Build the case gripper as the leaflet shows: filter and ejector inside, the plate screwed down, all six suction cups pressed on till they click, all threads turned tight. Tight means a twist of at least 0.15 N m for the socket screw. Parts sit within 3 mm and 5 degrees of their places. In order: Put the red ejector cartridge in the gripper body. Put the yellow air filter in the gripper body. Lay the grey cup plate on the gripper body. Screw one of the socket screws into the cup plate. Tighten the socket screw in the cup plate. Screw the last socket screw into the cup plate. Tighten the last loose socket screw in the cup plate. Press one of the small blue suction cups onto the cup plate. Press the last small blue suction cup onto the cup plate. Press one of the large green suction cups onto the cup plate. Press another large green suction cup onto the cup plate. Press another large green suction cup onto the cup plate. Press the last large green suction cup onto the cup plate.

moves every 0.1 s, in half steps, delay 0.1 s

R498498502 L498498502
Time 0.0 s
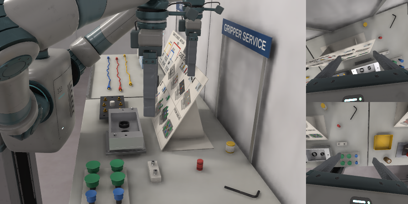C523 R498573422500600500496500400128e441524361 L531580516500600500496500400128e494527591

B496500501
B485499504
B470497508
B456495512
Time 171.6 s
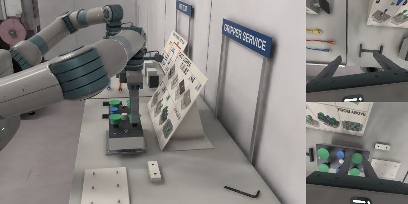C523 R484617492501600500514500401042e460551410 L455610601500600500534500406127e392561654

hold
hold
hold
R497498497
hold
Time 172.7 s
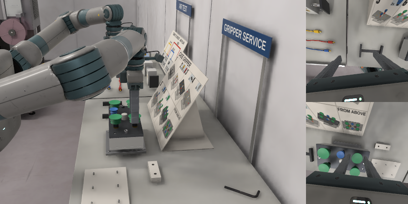C523 R484617492500600500514500401054e460551410 L455610601500600500534500406127e392561654

R497498497
R497478497
R497454497500500498530
R484422504
R468400513500500500540
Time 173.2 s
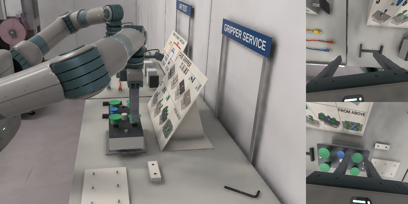C523 R484614492500600500514500401062e460550410 L455610601499600500534500406127e392561654

R452384517500500500531e474436522
R445378521500500500525e469430525
R450394516e471438524
R460418513
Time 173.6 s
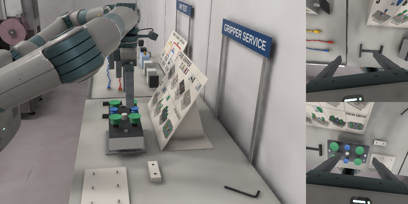C523 R478597494500600500514500401128e456540412 L455610601499600500534500406127e392561654

R476450506
hold
R494490499
hold
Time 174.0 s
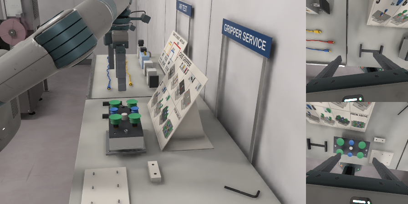C523 R473587496501600500514500401128e453534415 L455610601500600500534500406127e392561654

hold
hold
hold
hold
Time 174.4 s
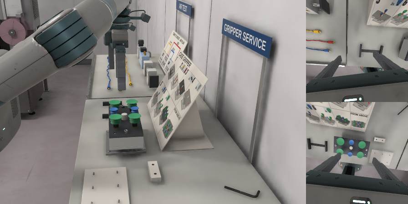C523 R473586496500600500514500401128e453534415 L455610601499600500534500406127e392561654

hold
hold
hold
hold
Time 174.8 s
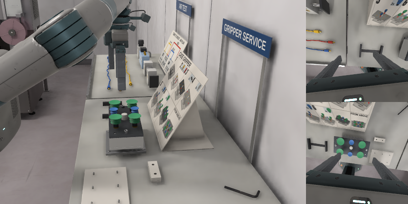C523 R473586496500600500514500401128e453534415 L455610601499600500534500406127e392561654

done
